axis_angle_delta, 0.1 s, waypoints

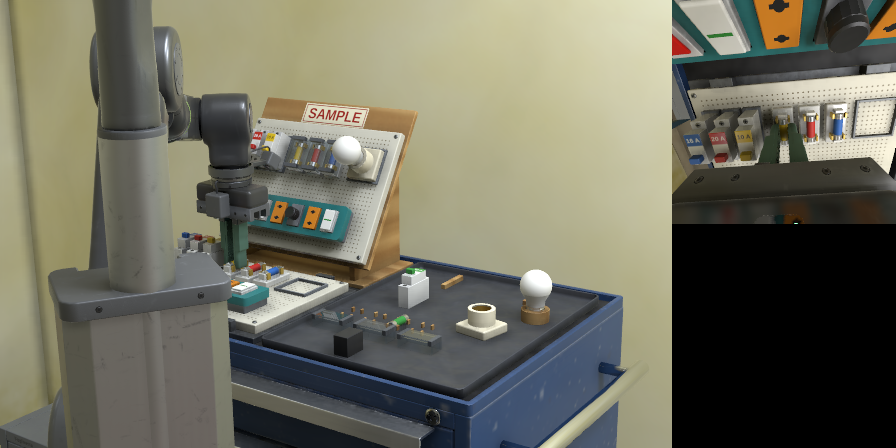R 594 -279 50, 0 0 -100, -84 -54 0, 10. Base. Camera -986 140 547, 90 -34 -26, -36 -93 -2

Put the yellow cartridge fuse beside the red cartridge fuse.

position: -0.1 0.0 -1.7; rotation: 0.55 0.57 0.60 0.3; gripper: 0.0
base: 0.0 0.0 0.0
